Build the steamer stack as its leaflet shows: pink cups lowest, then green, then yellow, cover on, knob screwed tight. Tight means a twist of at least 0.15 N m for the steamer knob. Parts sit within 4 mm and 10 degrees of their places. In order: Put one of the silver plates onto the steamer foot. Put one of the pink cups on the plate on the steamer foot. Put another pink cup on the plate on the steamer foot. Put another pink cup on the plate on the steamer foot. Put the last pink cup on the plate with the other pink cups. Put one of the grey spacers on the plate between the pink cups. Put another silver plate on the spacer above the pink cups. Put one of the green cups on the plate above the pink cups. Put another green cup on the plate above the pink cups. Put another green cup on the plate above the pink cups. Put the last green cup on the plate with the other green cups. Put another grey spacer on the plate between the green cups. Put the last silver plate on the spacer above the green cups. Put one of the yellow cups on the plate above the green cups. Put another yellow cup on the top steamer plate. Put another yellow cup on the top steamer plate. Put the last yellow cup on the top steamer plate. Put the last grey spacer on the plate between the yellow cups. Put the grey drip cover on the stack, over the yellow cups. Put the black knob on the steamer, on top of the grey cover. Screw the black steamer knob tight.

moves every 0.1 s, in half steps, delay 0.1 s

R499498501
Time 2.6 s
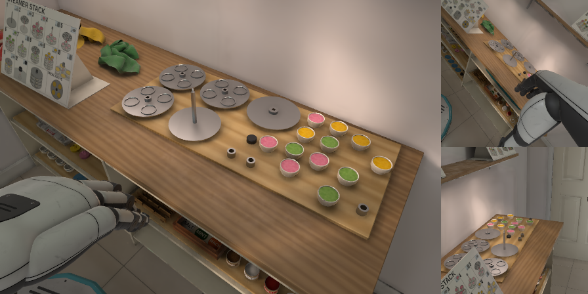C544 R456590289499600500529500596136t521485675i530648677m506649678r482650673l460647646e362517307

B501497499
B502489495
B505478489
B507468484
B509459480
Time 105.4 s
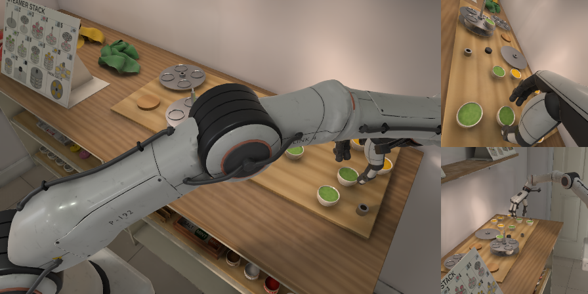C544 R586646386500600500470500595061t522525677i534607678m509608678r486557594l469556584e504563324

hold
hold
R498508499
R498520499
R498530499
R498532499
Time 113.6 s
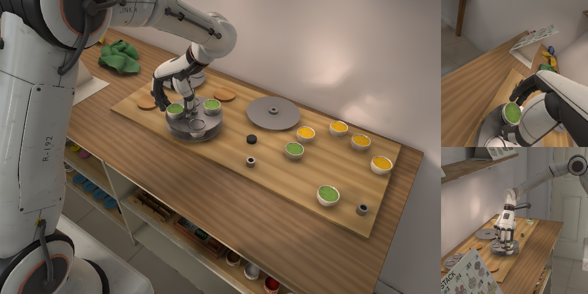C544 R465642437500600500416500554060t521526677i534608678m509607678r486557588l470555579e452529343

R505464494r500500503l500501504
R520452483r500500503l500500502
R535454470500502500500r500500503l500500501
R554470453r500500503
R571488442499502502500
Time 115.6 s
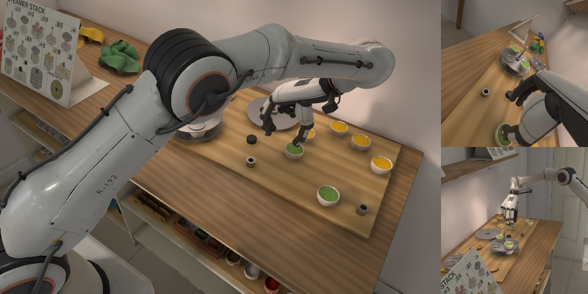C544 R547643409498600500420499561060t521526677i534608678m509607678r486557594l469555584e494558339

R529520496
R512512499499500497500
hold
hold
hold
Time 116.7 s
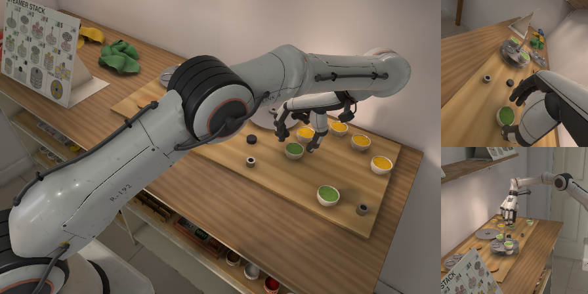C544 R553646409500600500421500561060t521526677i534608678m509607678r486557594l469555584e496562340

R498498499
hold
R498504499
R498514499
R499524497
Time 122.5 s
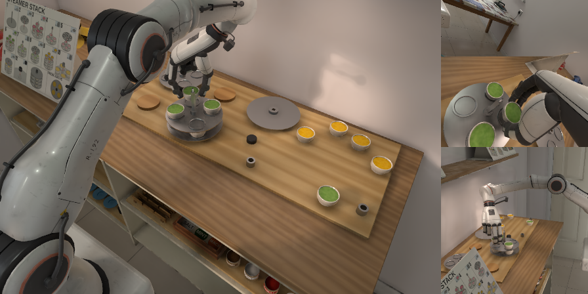C544 R475639454500600500400500505046t521532676i534599678m509600678r485560580l469559572e463557367

R501518498
R501514498
hold
R499500497
hold
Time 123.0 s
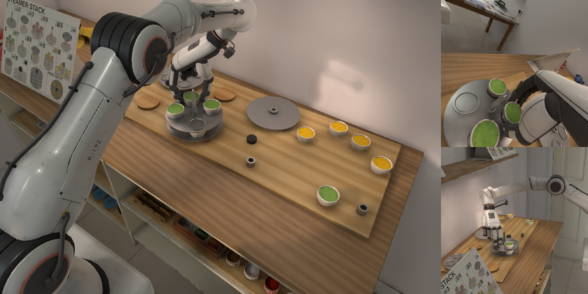C544 R476643454500600500400500505046t521532676i534599678m509600678r485560580l469559572e463557367

hold
Rt501511498i499494499m500495499
Rt500504500i500498500m500498500
Rt500499500i500501500m500501500
Rt500499500i500501500m500501500
Rt500499500i500502500m500502500
Rt500498500i500502500m500502500
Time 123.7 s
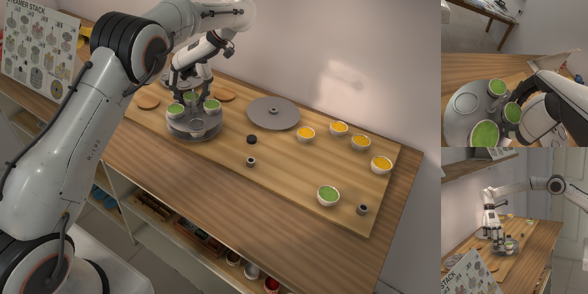C544 R475642454500600500400500505050t521530677i534601678m509602678r485560580l469559572e463557367

Rt500495500i500506500m500505500r500499502l500499502
Rr501496504
Rr500498508l501497507
Rr500499506l501499504
R501496498r500500504l501498507
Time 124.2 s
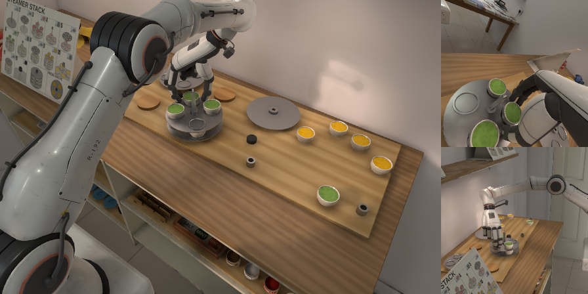C544 R475642454500600500400500505060t521526677i534607678m509607678r486557586l469557577e463557367

R502480496r500500503l501499506
R504462496r500500503
R516442495501502498500r500500503
R533436492500506500500r500500503l500500501
R560448487499516502500r500500503
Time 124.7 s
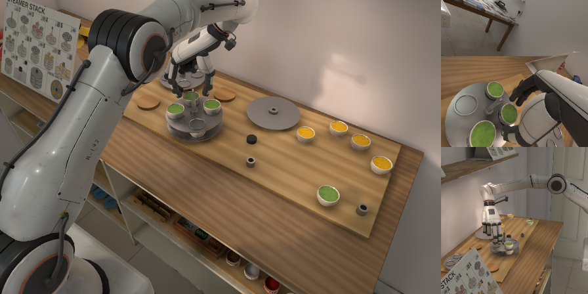C544 R478633453501600501400501506061t521525677i534607678m509607678r486557591l470556584e464555365

R585470486500524500500
R598492482500530500500
R603506477500532500500
R600512469500534500500
R591516460500536500500
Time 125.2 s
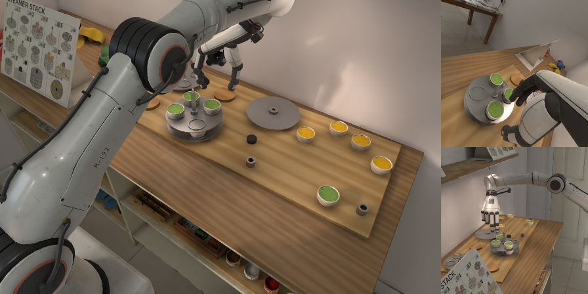C544 R502629449500600500405500530061t521525677i534607678m509607678r486557594l469556584e475558360

R583516450501536498500
R576514442501536498500
R568512435503536499500
R562514430503536499500
R554514427501536498500
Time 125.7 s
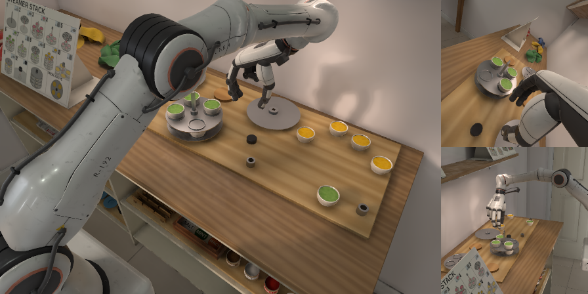C544 R522633436499600500419499558061t521525677i534607678m509607678r486557594l469556584e480551350

R550512427499534497500
R548512426501534498500
R547512427501534498500
R548512426501534498500
R549512424499536497500
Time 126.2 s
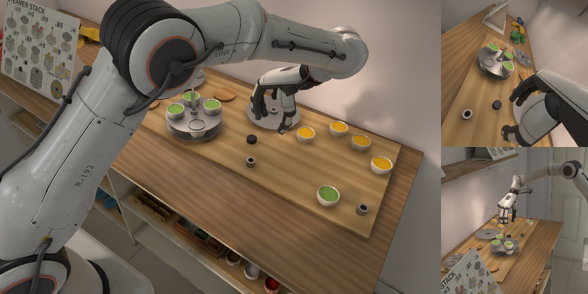C544 R538637415500600501446499584061t521525677i534607678m509607678r486557594l469556584e479538332

R549512424498534499500
R550512422500534500500
R553514419501534498500
R556514414499534497500
R556516414498532499500
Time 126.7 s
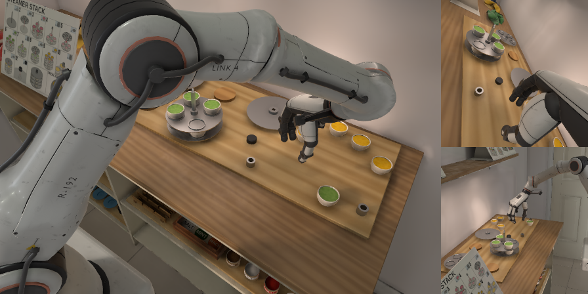C544 R551641395499600501475499597061t521525677i534607678m509607678r486557594l469556584e479534323

R556516414498532499500
R550514422499526497500
R544510430499520497500
R531506451499512497500
R521504468499506497500
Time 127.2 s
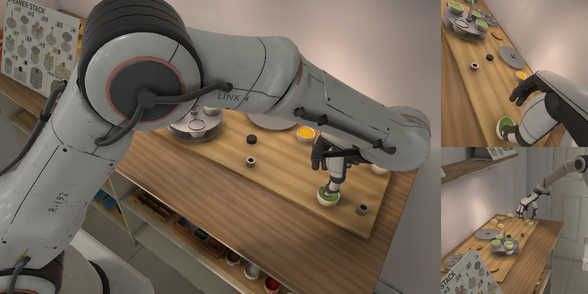C544 R567646372499600501503499600061t521525677i534607678m509607678r486557594l469556584e483534313

R508502484
R500500496498500499500
R497498501
hold
hold
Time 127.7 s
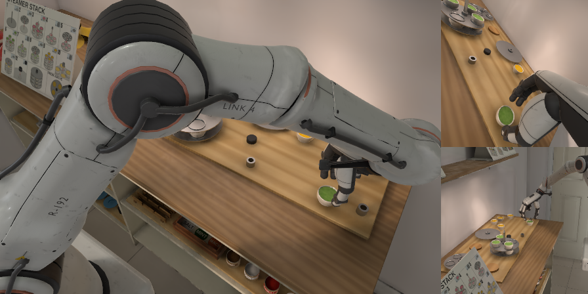C544 R569646369500600500505500600061t521525677i534607678m509607678r486557594l469556584e483534313

hold
R496496500
R495496502
hold
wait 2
R498510499
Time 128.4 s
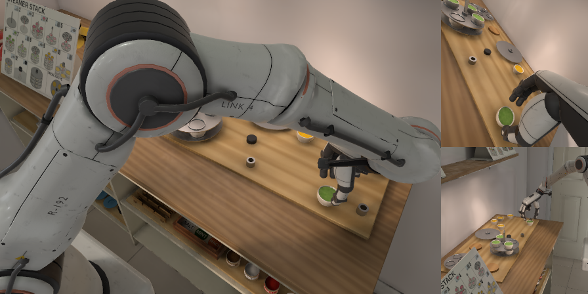C544 R568646369500600500505500600061t521525677i534607678m509607678r486557594l469556584e483534313

R498522499
R498530499
R496534498
R496528498
R498520499
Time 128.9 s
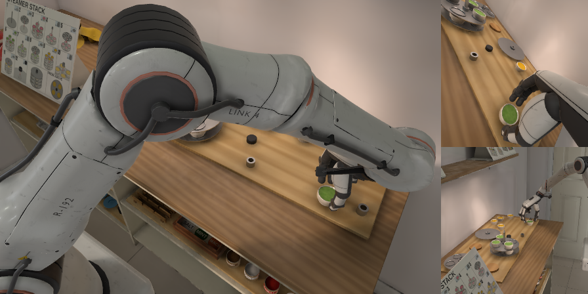C544 R568653369500600500505500600061t521525677i534607678m509607678r486557594l469556584e486537314

R498508499
hold
hold
hold
Rt501503500i500496500m500497500
Rt501505500i500494500m500495500
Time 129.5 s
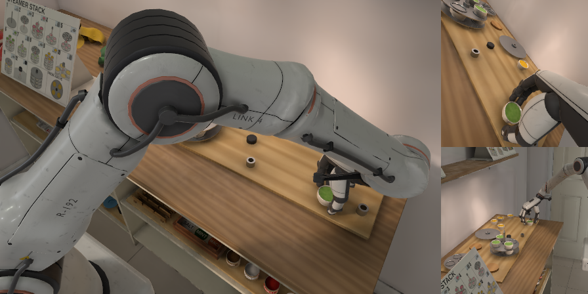C544 R568655369500600500505500600060t521525677i534607678m509607678r486557594l469556584e486537314

Rt500505500i500493500m500495500
Rt500505500i500493500m500495500
Rt500504500i500493500m500495500
Rt500499500i500499500m500495500
Rt500503499i499496499m500499499
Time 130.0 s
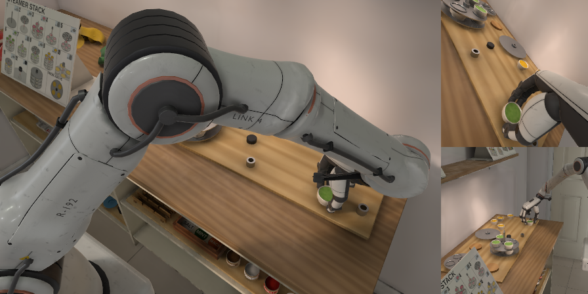C544 R568655369500600500505500600048t521530677i534599679m509599678r486557594l469556584e486537314

Rt501510498i499494498m500497498r500500497l501500498
Rt501517497i499492498m500495498r500500496l501501496
Rt501517497i499492498m500494498r500500496
R497496501i499491498r500500496l501501496
R492486503t502516497r500500496l501501497
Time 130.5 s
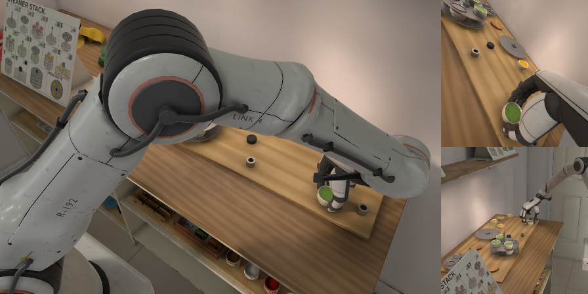C544 R568655369500600500505500600046t521531676i534598678m509599677r486557589l470557581e486537314

R486474506500502500500r500501496l501501497
R465468521500510500500r500501496l500501497
R443468534500520500500
R426472546500528500500r499501496l500501497
R415474554500532500500
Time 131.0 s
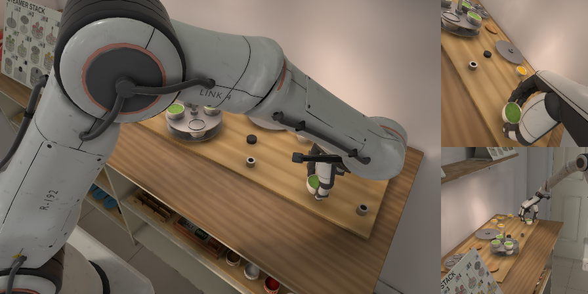C544 R557649376500600500519500598046t521531676i534598678m509599677r486558583l470558575e474528314

R412476557500536500500r499501497l500501497
R419478551501536498500
R426480546501534498500t503516497r500502498
R429482543500532500500
R442486536502526501500
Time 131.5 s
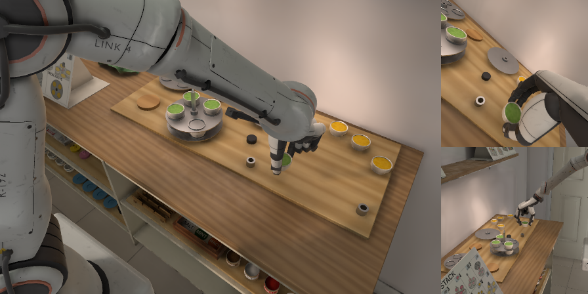C544 R538644389501600500548500588046t521531676i534598678m509599677r486560580l469559572e455520314

R458490526502520501500
R464490522499518502500
R465490521499518502500
R468490520500516500500
R470494516500514500500
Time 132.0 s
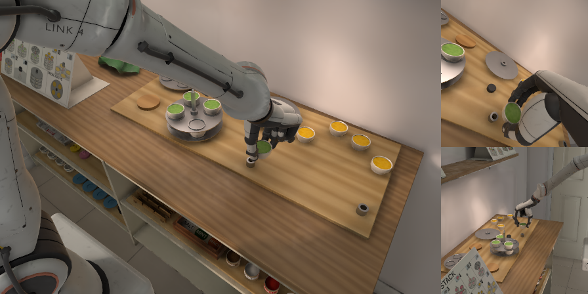C544 R525641397500600500565500576046t521531676i534598678m509599677r486560579l469559572e444517313

R471492517500514500500
R471492517500514500500
R471492517500514500500
R471492517500516500500
R468492520500518500500
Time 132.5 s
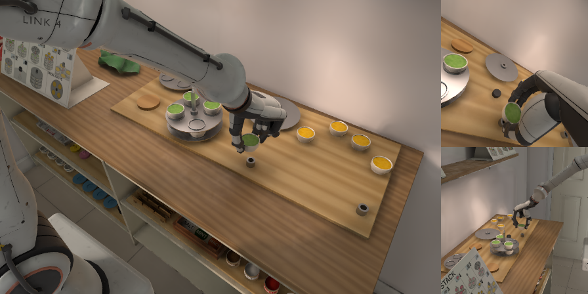C544 R518639402500600500575500566046t521531676i534598678m509599677r486560579l469559572e440516312

R467492522500518500500
R466490523500518500500
R456488530500520500500
R438484539502528501500
R422482548502534501500
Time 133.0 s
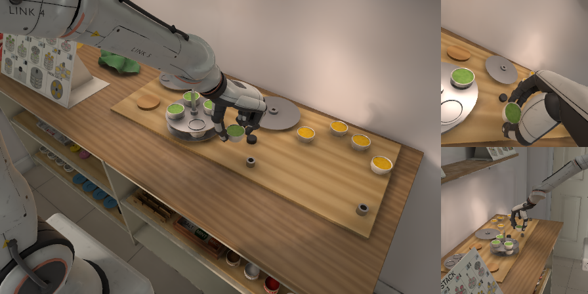C544 R506637410500600501587499549045t522532676i534598678m509599677r486560579l469559572e436516313

R414482556499536502500
R414486556499534502500
R419492551499526502500
R433500540499518502500
R454508526
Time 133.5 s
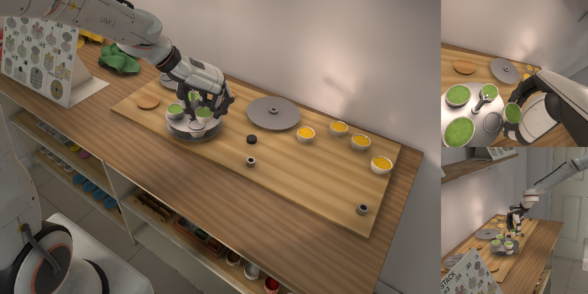C544 R484634424502600501597498522045t522532676i534598678m509599677r486560579l469559572e434518323

R476512513
R491506504
hold
Rt500515497m500494499r499501500
hold
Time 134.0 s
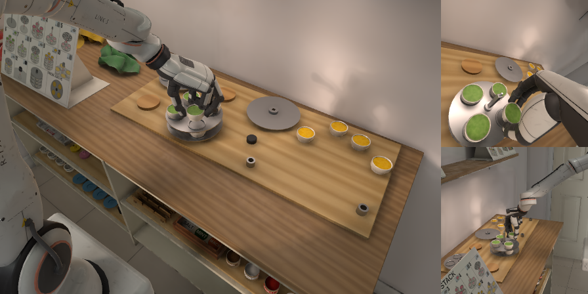C544 R481635426501600500597499522045t522532676i534598678m509599678r486560579l469559572e433519326

hold
hold
R503500495
hold
hold
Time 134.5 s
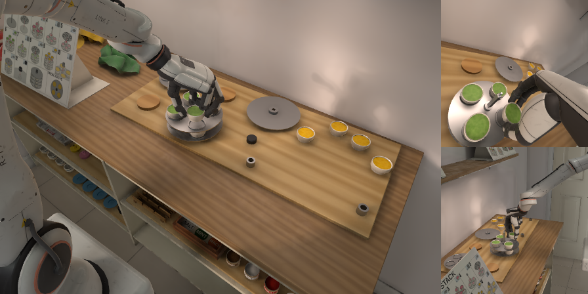C544 R481636426501600500597499522045t521532676i534598678m509599678r485561580l469559572e433519325

hold
R500510500
R499524502
R499530502
R500524500
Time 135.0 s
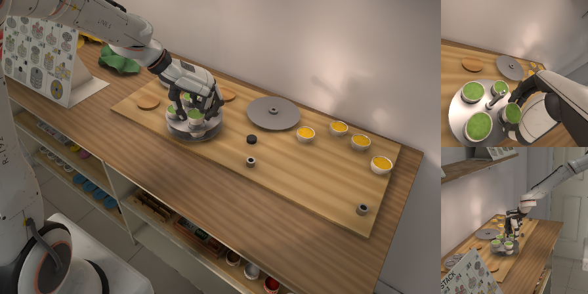C544 R481639426500600500597500522045t521532676i534598678m509599678r485561580l469559572e434519327

R501514498
hold
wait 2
Rt500508499i499496499m500497499
Rt501500500i500499500m500499500
Rt500499500i500501500m500501500
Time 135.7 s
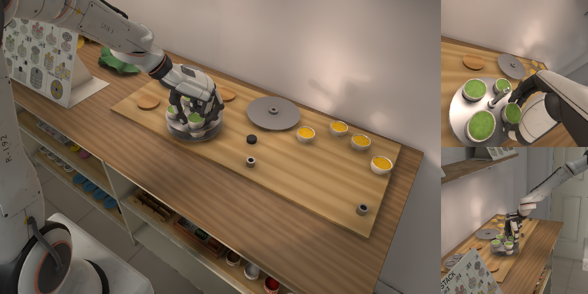C544 R481642427501600500597499522046t521531676i534598678m509599678r485561580l469559572e434520329

Rt500499500i500502500m500502500
Rt500499500i500503500m500503500
Rt500498500i500503500m500503500
Rt500494500i500507500m500506500r500499502l501498504
Rt500496500i499506500r500497509l500498504
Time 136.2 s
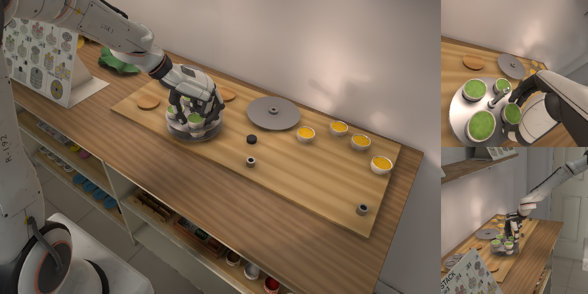C544 R481642427501600500597499522053t522528677i535602678m509603678r485561580l469559572e434520329

Rt500498500r500499507l501497508
Rr500499504l500499505
R500488496r500500503l500500504
R502472496r500500503l501500502
R509456491r500500503l501500502
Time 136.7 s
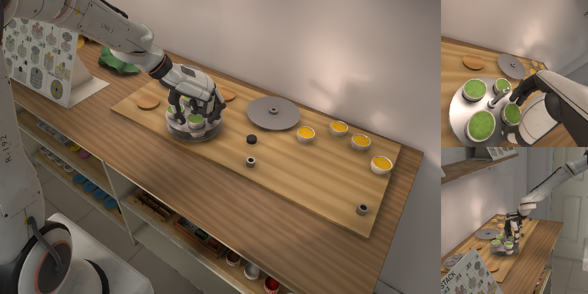C544 R481640426501600500597499522061t521525677i534607678m509608678r485558589l469556581e434519328

R523446480r500500503l501500502
R544452466l501500502
R563478453499498502500r500499502
R577504444499494502500r500499502l501499501
R581520440500494500500
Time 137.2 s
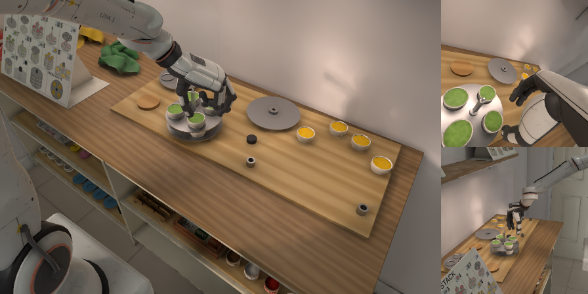C544 R492631418500600500597500524061t521525677i534607678m509608678r486558593l470556584e435517318

R584530439501494498500
R581538440501494498500
R578540443501496498500
R569540447499498497500
R554538460499498497500
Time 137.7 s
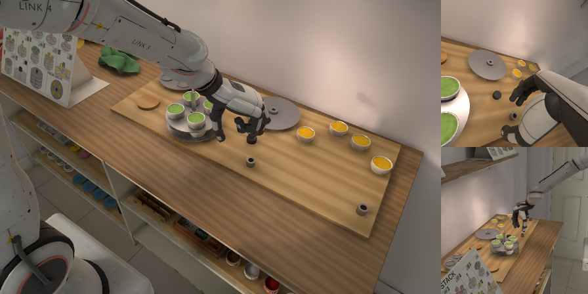C544 R514640403499600500596501529061t521525677i534607678m509608678r486557594l470555584e440517316

R532532476
R515520487
hold
hold
hold
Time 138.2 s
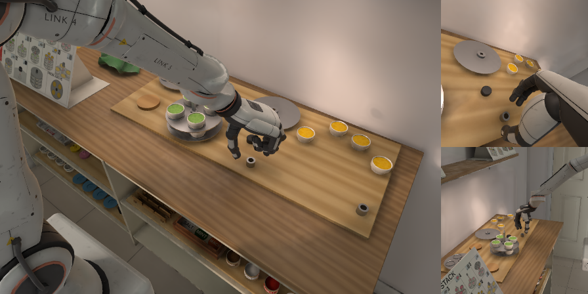C544 R520646398499600500595501530061t521525677i534607678m509608678r486557594l470555584e442518318

hold
hold
R500500500
hold
hold
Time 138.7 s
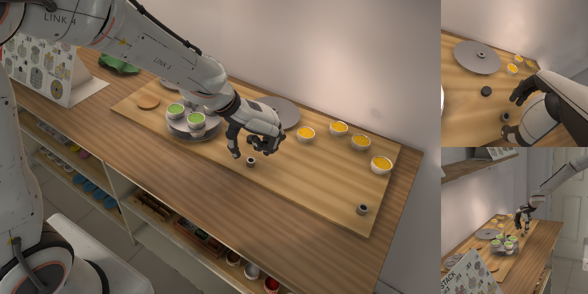C544 R520647399500600500595500530061t521525677i534607678m509608678r486557594l470555584e443518318

hold
R499506497t500506500i500494500m500494500
R498514495t500511500i500488500m500488500
R498520495t500512500i500487500m500488500
R499520497t500511500i500494500m500494500
R500518500t500503500i500495500m500495500
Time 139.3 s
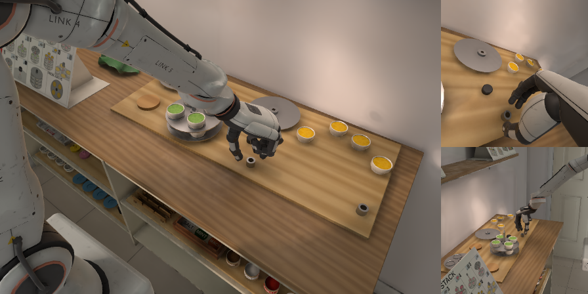C544 R520650398499600500595501530037t522537677i534595678m509596678r486557594l470555584e444518320

R500518500501500498500t500503500
R500518500t500501499i500497499m500498499
R499516497t500507499i500496499m500496499r500500498l500501498
R499510497t499500500i500499500m500499500r501500500l500501500
Rt500504499i500498499m500497499r500500499l500500499
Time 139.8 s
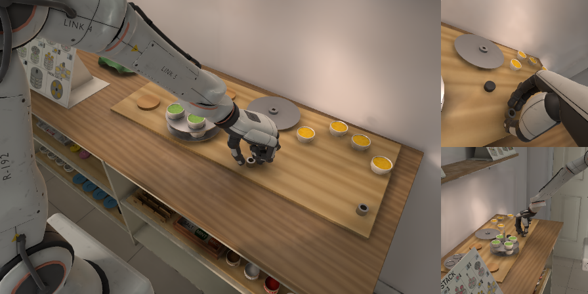C544 R520655398500600500595500530028t522542676i534590678m509591677r486557593l470556584e446519322

Rt500498500i500502500m500501500r500500501l500499501
hold
Rt500499501i500500501m500499501
Rt500502501i500497501m500496501
Rt500503500i500496500
Rt500504500i500494500m500495500
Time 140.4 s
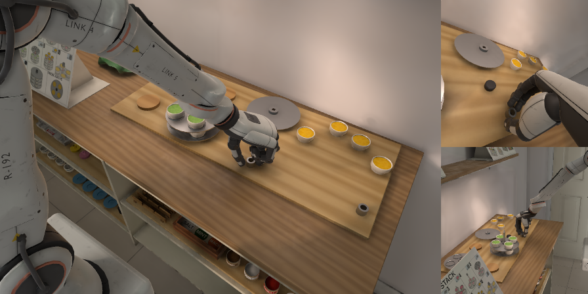C544 R520655398500600500595500530025t521543676i534590678m509589678r486557593l469555584e446519323

Rt500504500i500494500m500494500
Ri500495500m500494500
Rt499500500i500499499m500499499
Rt500508497i499496498m500497497r500500499l501501499
Rt501516495i499493497m500494496r500500496l501501496
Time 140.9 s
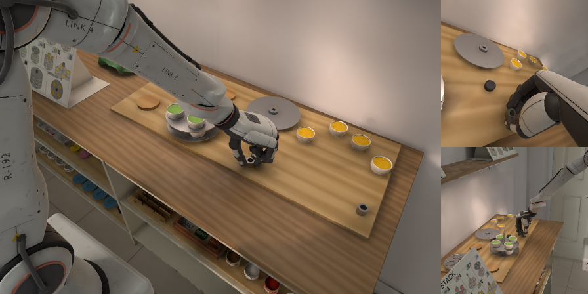C544 R520655398500600500595500530017t521545677i534583678m509584678r486557593l469555584e446519323

Rt502520494i498491497m500491496
R500496500r500500496l501501496
R498482499r500500496l501501497
R497464501t501512497i499494499m499493498r500501496l501501497
R490442506500498500500r500501496l500501497
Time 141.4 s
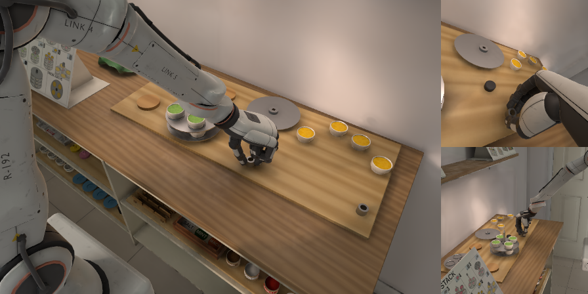C544 R520653398500600500595500530014t522548676i534583678m509584678r486557587l470557579e444519321

R481428515500494500500i499493498r500501496l500501497
R465422530500484500500t501513496m500493497r500501496l500501497
R452430543499474502500t501515495i498492497m500492496r499501496l500501497
R446440551499468502500t502517495i498492497r499501497
R443448556499466502500t502518494i498491497m500491496r499502498l500501498
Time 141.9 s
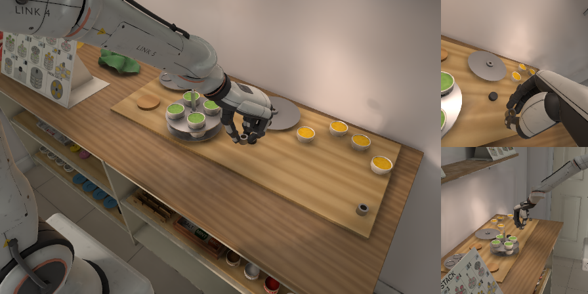C544 R512635406501600500590499543014t522547676i534583678m508583678r486559581l469559574e436516312

R441456556499466502500
R440462557501466503500r500502499
R440466557501466503500
R439466559501466503500
R437464560501466503500
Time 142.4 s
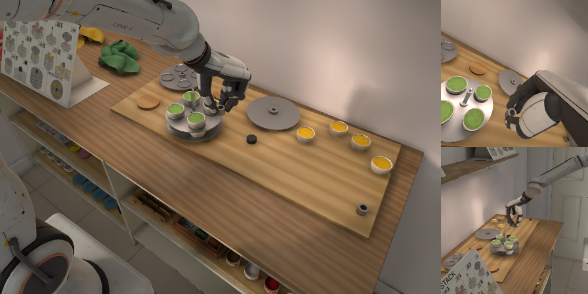C544 R496624422501600499572500569014t522548676i534583678m509583678r486561579l469560572e434516311

R433464563501468503500
R438472558504474502500
R446480549504482502500
R463492533
R479504521501498503500
